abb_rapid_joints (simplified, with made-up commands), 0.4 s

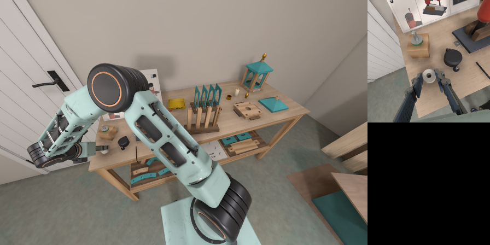R joints -32 48 39 94 -77 62 -62, 464 426 49, 57 -11 -82, -17 -99 1, 37. Torso joints 280. Base. Camera -3 111 617, 66 -20 -72, -30 -96 0
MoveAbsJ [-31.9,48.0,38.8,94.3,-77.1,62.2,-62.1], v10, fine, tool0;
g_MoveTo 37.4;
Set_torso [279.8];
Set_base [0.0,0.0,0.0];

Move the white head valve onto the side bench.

MoveAbsJ [-32.3,49.0,38.1,94.3,-78.0,61.5,-61.1], v30, fine, tool0;
g_MoveTo 30.2;
Set_base [0.0,0.1,0.0];
